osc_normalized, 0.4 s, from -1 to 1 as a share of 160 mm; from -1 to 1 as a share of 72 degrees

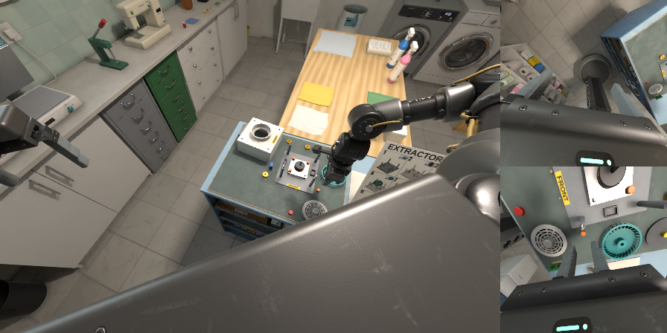R 324 -417 119, 0 0 -100, 76 -65 0, 28. L 410 280 453, 0 0 -100, 0 -100 0, 110. Base. Head -20 58. Camera 115 -24 743, 50 -18 -85, -34 -94 0

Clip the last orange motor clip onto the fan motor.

[-0.007, -0.007, -0.018, 0.000, 0.000, 0.008, 0.49, 0.000, 0.000, 0.000, 0.000, 0.000, 0.000, -1.00, 0.000, 0.000, 0.000, 0.000, 0.000]
